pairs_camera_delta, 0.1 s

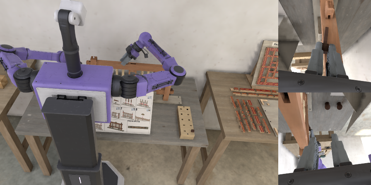R -106 -202 1486, -68 62 39, 24 69 -68, 28. L -379 -124 1615, 60 52 61, 12 -81 57, 13. Base. Camera 1276, 7 -72 -69

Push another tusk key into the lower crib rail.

R: position x=+1 y=+0 z=+0 | L: position x=+14 y=+19 z=+26 rotation rx=+0.8 ry=-3.0 rz=-3.3 grip=-13 | base forward=+0 left=+0 turn_left=+0.0
